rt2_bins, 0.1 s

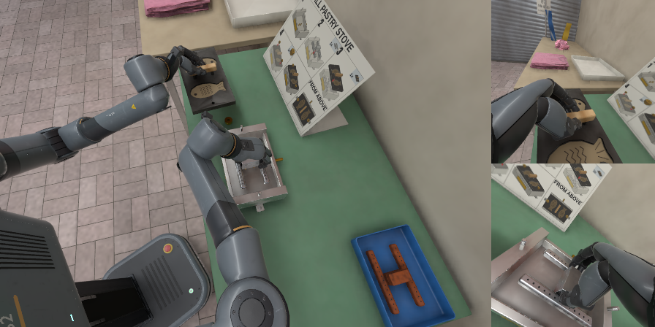R 600 59 78, -1 0 -100, 93 -38 -1, 50, tips 18 15 124, 27 81 125, 6 81 125, -15 74 121. L 634 371 173, 68 -21 -70, -29 -96 0, 11, tips 17 -33 123, 25 -61 124, 6 -61 124, -13 -55 121. Base. Camera 406 -178 723, 25 33 -91, 81 -58 1

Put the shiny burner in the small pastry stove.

0 128 128 126 128 128 128 162 128 128 128 128 128 128 128 128 128 128 128 128 128 128 128 128 128 128 255 128 128 128 128 128 128 128 128 128 128 129 128 128 128 128
